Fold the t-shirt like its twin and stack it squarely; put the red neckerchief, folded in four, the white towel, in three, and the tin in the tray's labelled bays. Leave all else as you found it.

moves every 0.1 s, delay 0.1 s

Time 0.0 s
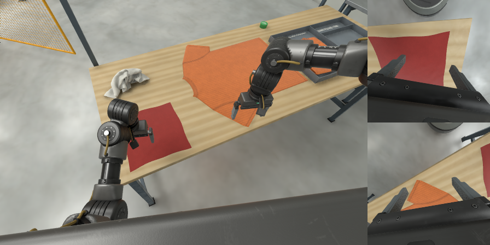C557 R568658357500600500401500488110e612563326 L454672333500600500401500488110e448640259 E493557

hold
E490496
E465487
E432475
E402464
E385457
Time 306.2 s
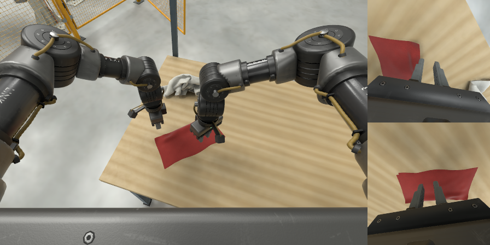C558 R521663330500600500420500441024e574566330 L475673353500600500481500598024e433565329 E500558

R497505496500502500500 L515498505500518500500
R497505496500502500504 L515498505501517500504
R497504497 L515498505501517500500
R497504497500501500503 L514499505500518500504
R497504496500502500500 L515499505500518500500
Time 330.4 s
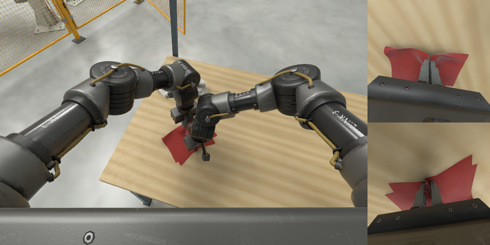C558 R514687333493599514411500454006e571586324 L503679355500600499588500547003e460582322 E500558

R500500500500500500505
hold
R500500500500500500495
hold
hold
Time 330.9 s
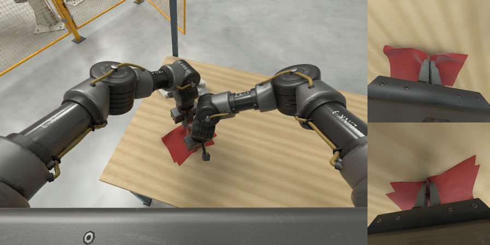C558 R514687333493599514411500454003e571586324 L503679355500600499588500547003e460582322 E500558

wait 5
L500501500
R500500499499500499500 L500503500
L500505500
R500500500498500499500 L500506500
R500500500497500499500 L500508500499500499500
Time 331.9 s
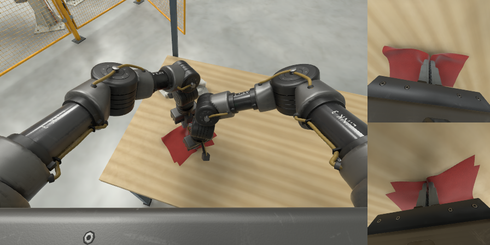C558 R514687332494599513411501454003e570586325 L503680355500600499588500547003e461583322 E500558

R500500500497500499500 L500509500
R500501500497500498500 L500510500499500499500
R500501500497500498500 L501510500
R500500499497500499500 L500509500499500500500
R500501499498499499500 L500508500
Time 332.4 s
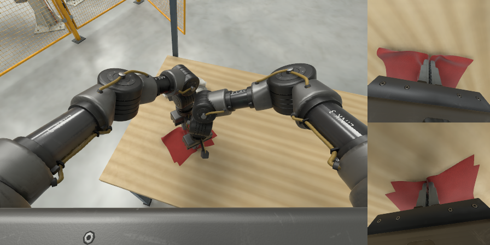C558 R514687333496600507411500454003e568585325 L503685355502600497588500547003e465586319 E500558

R500501500498499499500 L500505500499500500500
L499504500
L500502500
hold
hold
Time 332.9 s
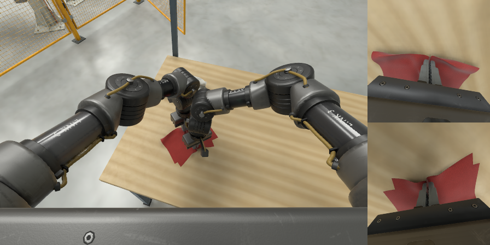C558 R514687333497600505412500453003e567585325 L503687355502600496588500547003e467587318 E500558

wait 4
L500501500
hold
R500501500 L500501500
R500502500
hold
hold
R500501500 L500502500
R500501500499500500510 L500502500500500500506
R500501500499500500507 L500501500
hold
